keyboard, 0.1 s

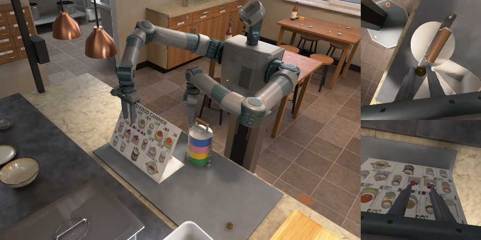R -226 852 1167, 0 100 0, -73 0 68, 49. L 92 857 1184, 0 100 0, -12 0 -99, 27. Base. Camera 1102, 3 59 81, 100 -4 0

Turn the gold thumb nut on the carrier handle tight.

L> e5 x8
